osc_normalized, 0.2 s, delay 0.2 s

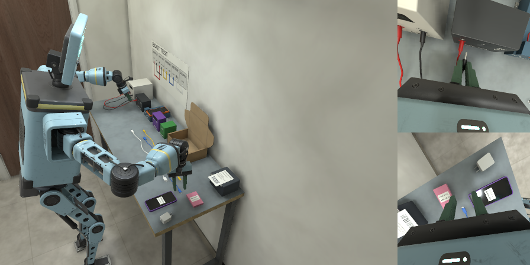R 421 -501 966, -7 -26 -96, -96 27 0, 36. L 535 492 926, 36 -1 -93, -1 -100 1, 9. Base. Camera -29 -1261 1907, 47 67 -57, 85 -53 7

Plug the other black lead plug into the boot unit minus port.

[0.000, 0.000, 0.000, 0.000, 0.000, 0.000, 0.34, 0.073, -0.053, -0.036, 0.000, 0.000, 0.000, 1.00, 0.000, 0.000, 0.000]
